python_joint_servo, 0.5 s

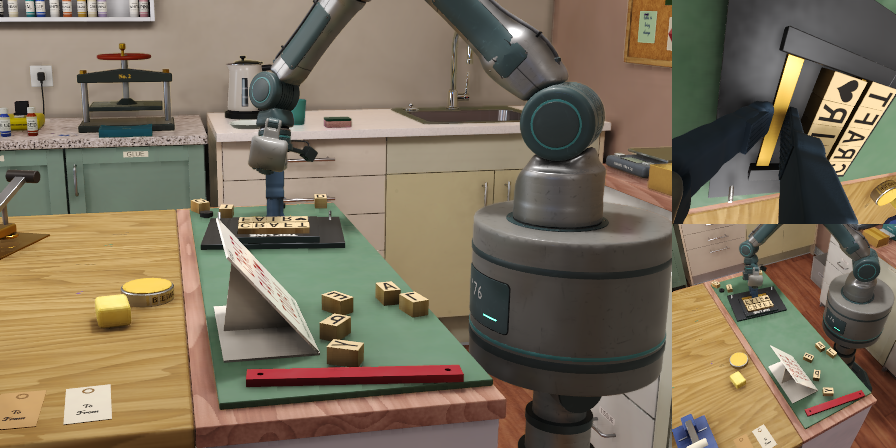R joints 42 39 101 19 49 -42, 466 -309 33, 7 27 -96, 23 93 27, 13. Torso joints 221. Base. Camera 817 1267 429, -28 -93 -24, -96 29 0
arm.servo_j([0.731, 0.687, 1.759, 0.333, 0.849, -0.727])
arm.gripper.move(0.013)
torso.move(0.221)
base.move(0.000, 0.000, 0.000)

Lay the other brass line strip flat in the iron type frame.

arm.servo_j([0.727, 0.646, 1.758, 0.322, 0.888, -0.707])
